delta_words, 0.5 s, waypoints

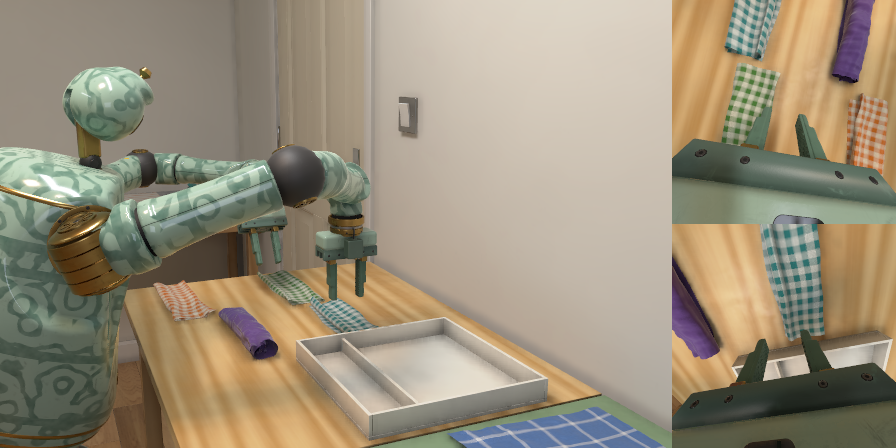R 17 423 1328, -1 100 0, 92 1 39, 46. L -162 431 1608, 19 87 -46, -92 -1 -39, 35. Base. Camera 521, 0 21 98, 100 1 0

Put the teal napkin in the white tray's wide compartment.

R right 12 down 11 away 2 cw 27 close 3 L right 42 down 12 near 26 tipaway 4 ccw 25 tipleft 14 B500500500
